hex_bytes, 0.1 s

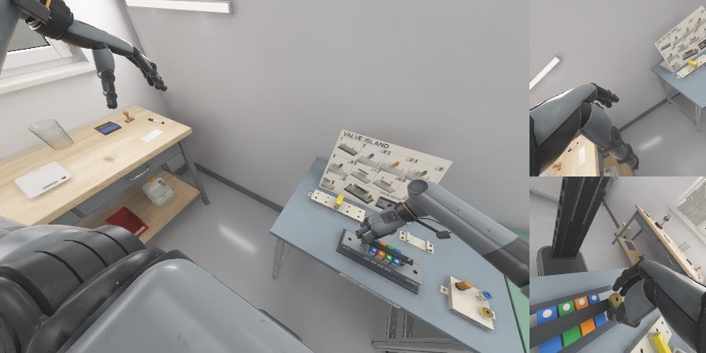R 376 612 267, -1 100 2, -99 0 -14, 32, tips 16 23 124, 26 72 125, 6 72 124, -13 40 64. L -295 169 420, 0 100 0, -51 0 -86, 96, tips 17 13 122, 29 -106 123, 6 -107 125, -18 -107 121. Base. Camera 721, 0 73 68, 100 0 0

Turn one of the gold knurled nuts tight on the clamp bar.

7FC8087FF7EF811531C7C7FB8118007F37EA8008007E67FA800800800800800800800800800000800800800800800800800800800800800800800800800
